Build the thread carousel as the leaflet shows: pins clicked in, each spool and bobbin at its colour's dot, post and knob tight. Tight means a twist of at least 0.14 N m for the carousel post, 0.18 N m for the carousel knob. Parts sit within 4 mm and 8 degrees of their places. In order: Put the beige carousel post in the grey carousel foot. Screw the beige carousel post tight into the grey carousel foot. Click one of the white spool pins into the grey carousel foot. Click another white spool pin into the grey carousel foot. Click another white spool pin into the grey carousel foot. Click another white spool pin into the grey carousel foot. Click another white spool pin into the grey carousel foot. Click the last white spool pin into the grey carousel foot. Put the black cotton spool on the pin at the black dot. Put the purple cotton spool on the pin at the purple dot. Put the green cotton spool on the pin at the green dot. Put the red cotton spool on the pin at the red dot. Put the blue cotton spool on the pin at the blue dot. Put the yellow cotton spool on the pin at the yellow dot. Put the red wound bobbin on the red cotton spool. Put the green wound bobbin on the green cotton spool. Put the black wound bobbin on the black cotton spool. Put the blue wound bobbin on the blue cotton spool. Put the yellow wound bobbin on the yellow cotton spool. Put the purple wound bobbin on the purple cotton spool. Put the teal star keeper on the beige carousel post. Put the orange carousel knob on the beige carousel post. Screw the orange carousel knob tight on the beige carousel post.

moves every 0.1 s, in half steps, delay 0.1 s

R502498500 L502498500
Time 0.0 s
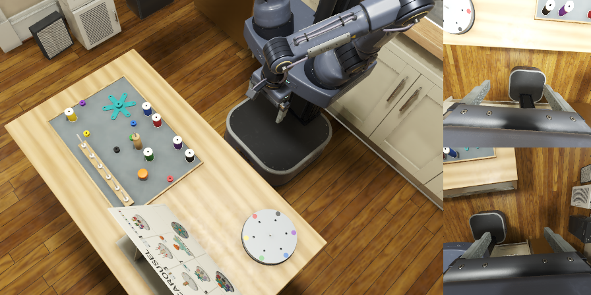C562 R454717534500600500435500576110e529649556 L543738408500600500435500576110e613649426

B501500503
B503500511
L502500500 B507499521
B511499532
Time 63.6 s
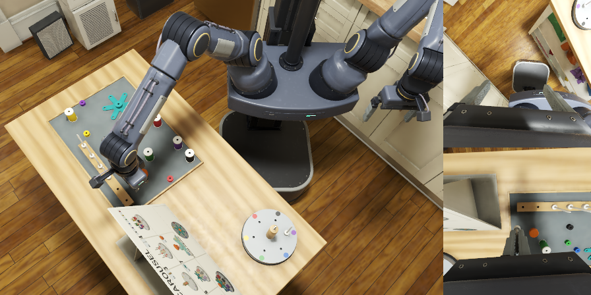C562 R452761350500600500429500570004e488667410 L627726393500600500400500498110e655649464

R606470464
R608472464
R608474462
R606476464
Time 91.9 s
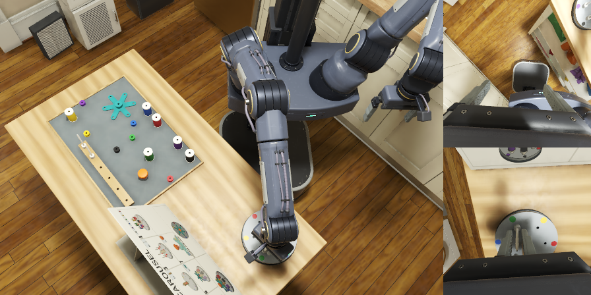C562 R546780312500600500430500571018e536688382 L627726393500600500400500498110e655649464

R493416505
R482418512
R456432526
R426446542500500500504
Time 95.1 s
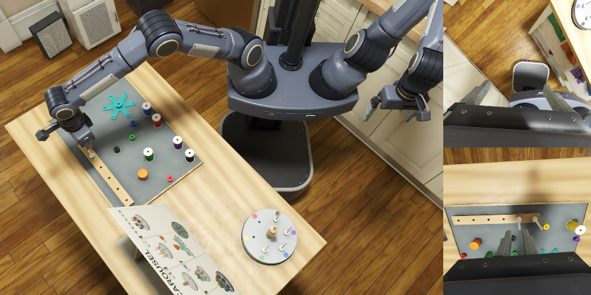C562 R403767387500600500430500571022e468677419 L627726393500600500400500498110e655649464

R502496502
hold
R500502500
R500534500
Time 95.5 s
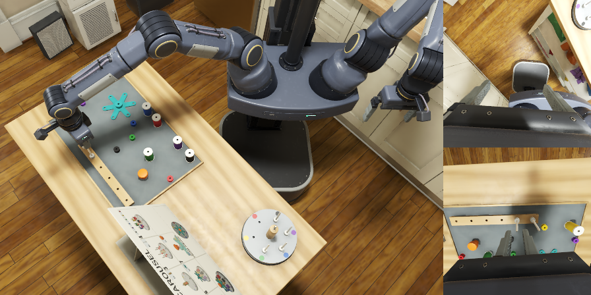C562 R403767387500600500430500571022e468677419 L627726393500600500400500498110e655649464

R500566502
R502576502
R502564502
R502536502
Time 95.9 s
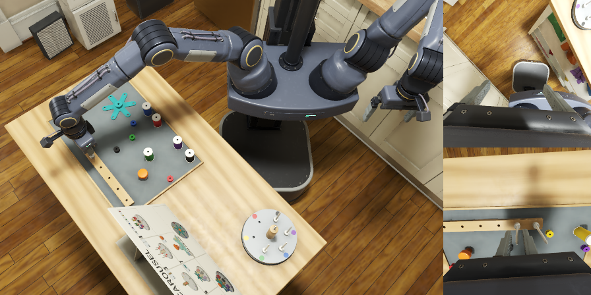C562 R403783387500600500430500571022e465683416 L627726393500600500400500498110e655649464

hold
hold
R502496500500500500478
hold
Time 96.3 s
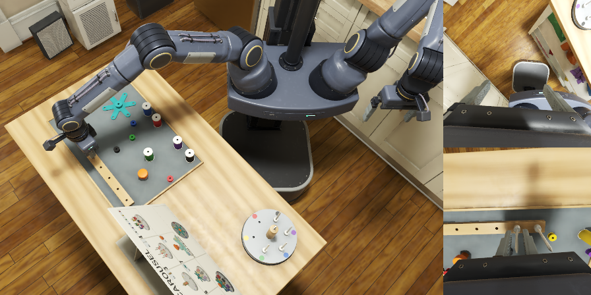C562 R403783387500600500430500571022e464684416 L627726393500600500400500498110e655649464

hold
hold
hold
hold
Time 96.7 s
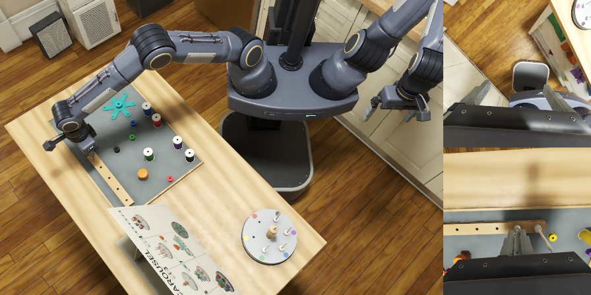C562 R403783387500600500430500571004e464684416 L627726393500600500400500498110e655649464

hold
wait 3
R502466502
R506436501
R523428491
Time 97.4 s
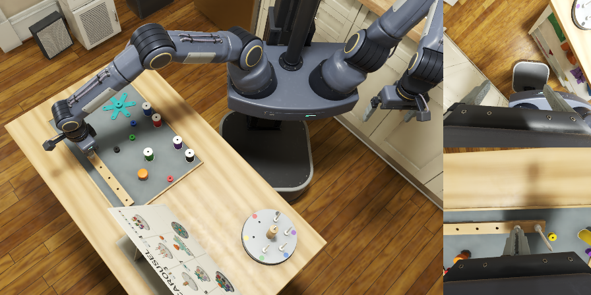C562 R403779387500600500430500571004e466681417 L627726393500600500400500498110e655649464

R545446482
R573462465
R595476456e556454489
R608484448
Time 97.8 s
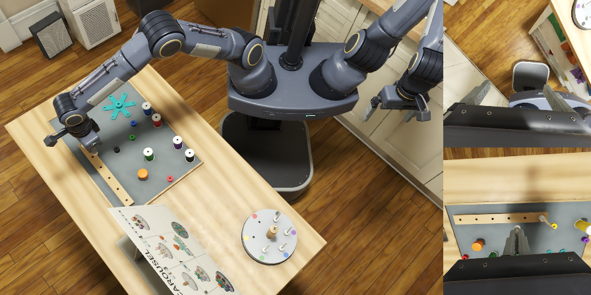C562 R414769382500600500430500571004e475671417 L627726393500600500400500498110e655649464

R606490450
R605496452
R605498452
R608500450
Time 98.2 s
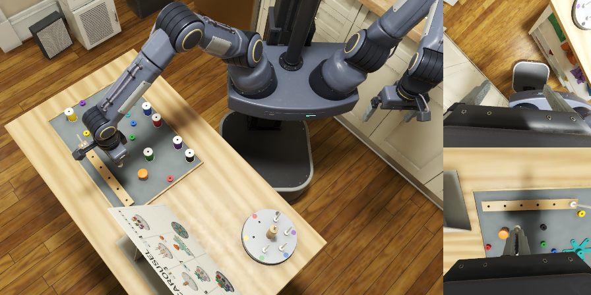C562 R436768371500600500430500571004e486665415 L627726393500600500400500498110e655649464

R606500450
R606500448
R608502450
R605504452
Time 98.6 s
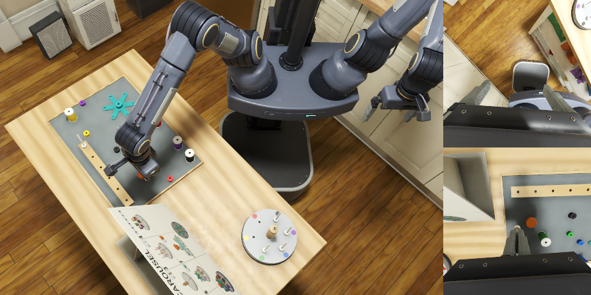C562 R458768360500600500430499571004e494662412 L627726393500600500400500498110e655649464

R608504448
R604504449
R606506450
R603506451
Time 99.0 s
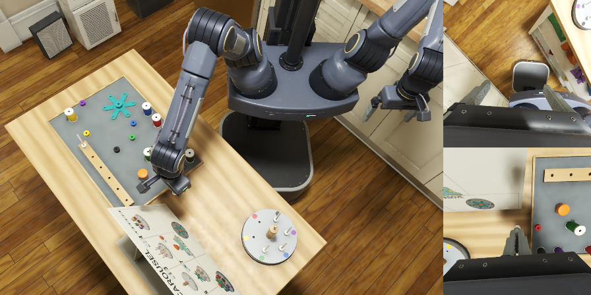C562 R481769349500600500430499571004e504663406 L627726393500600500400500498110e655649464

R606506450
R604508449
R606510450
R606510450
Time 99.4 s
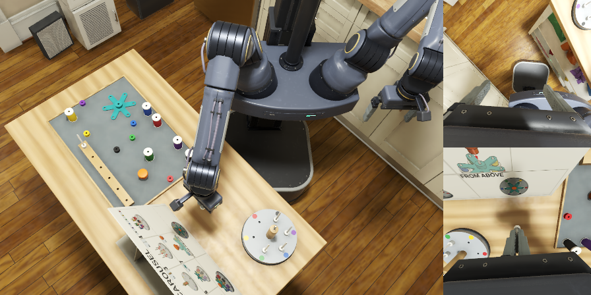C562 R506772337500600501430499571004e515666399 L627726393500600500400500498110e655649464

R604508449
R604510449
R601514451
R588516457
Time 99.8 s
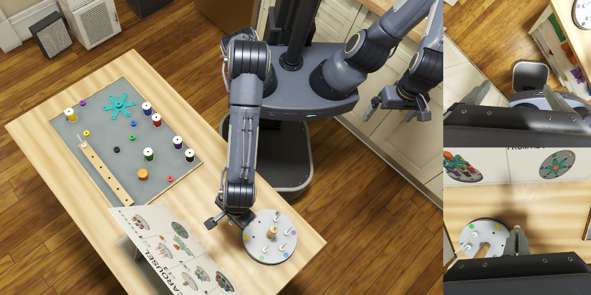C562 R525774328500600501430499571004e526673392 L627726393500600500400500498110e655649464

R571516467
R539508483
R513502496
hold
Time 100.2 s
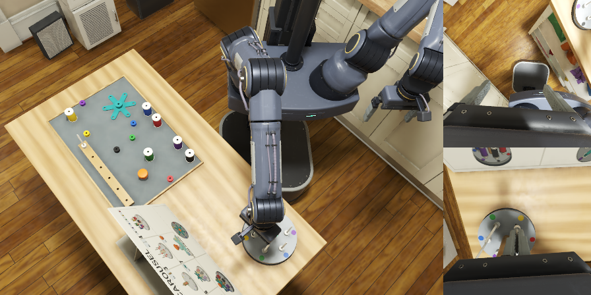C562 R537777322500600500430499571004e532677389 L627726393500600500400500498110e655649464

hold
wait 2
R496498501
hold
hold
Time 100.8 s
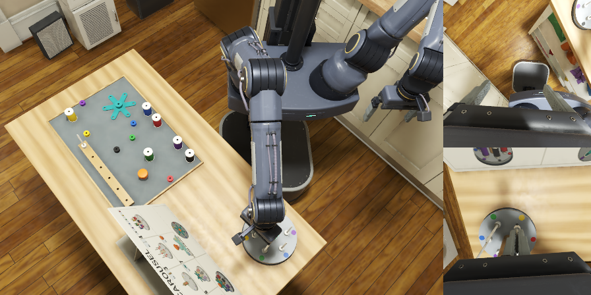C562 R537777322500600500430500571004e532677389 L627726393500600500400500498110e655649464

hold
R500506502
R500514502
R500516502
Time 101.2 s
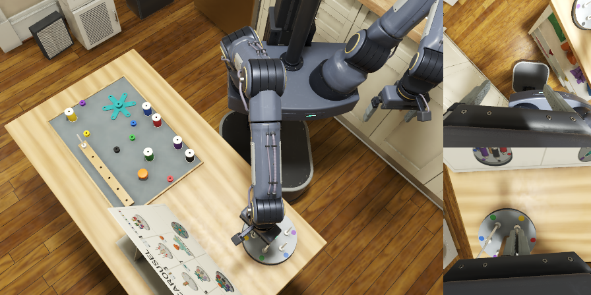C562 R537778322500600500430500571004e532678388 L627726393500600500400500498110e655649464

R500514502
R500514502
R500518502
R500522502
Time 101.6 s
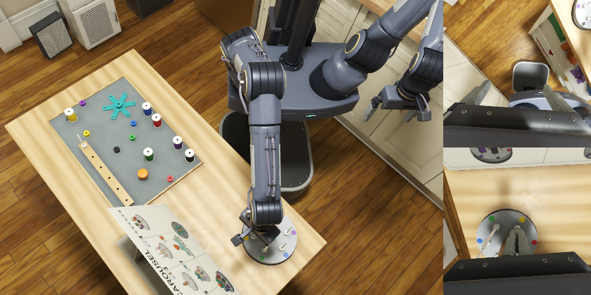C562 R537781321500600500430500571004e532679387 L627726393500600500400500498110e655649464

R500524502
hold
R497514504
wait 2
R499504504
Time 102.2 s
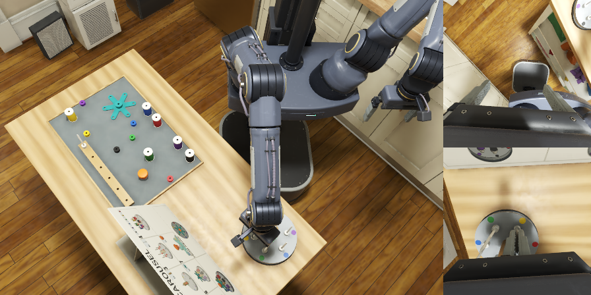C562 R537782321500600500430500571004e532680386 L627726393500600500400500498110e655649464

R499496504
R499494504
hold
hold
